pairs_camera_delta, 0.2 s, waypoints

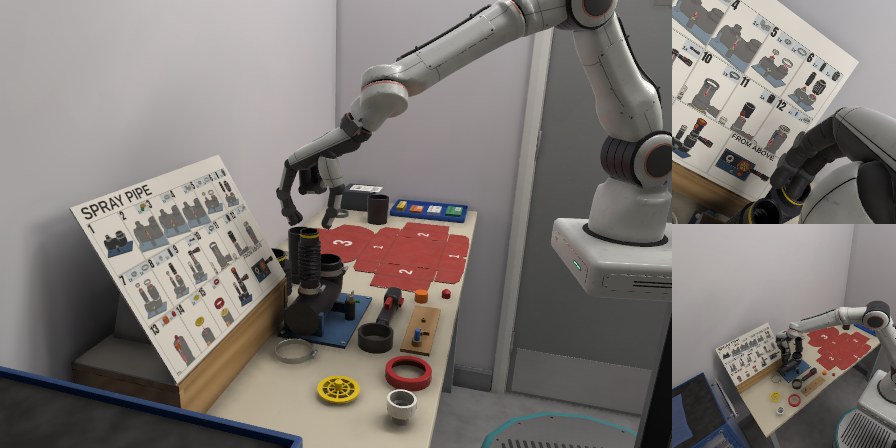R -52 -14 1078, -4 95 30, -92 -15 35, 49, tips 21 31 176, 34 101 178, 9 102 178, -14 58 92, -30 56 83. Base. Camera 586, 1 -95 -32

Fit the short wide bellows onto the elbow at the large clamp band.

position x=-1 y=-11 z=-4 rotation rx=+0.0 ry=+0.0 rz=-0.2 grip=+1 thumb thumb_x=+0 thumb_y=+0 thumb_z=+0 index index_x=+0 index_y=+0 index_z=+0 middle middle_x=+0 middle_y=+0 middle_z=+0 ring ring_x=+0 ring_y=-1 ring_z=+2 little little_x=+0 little_y=+0 little_z=+2
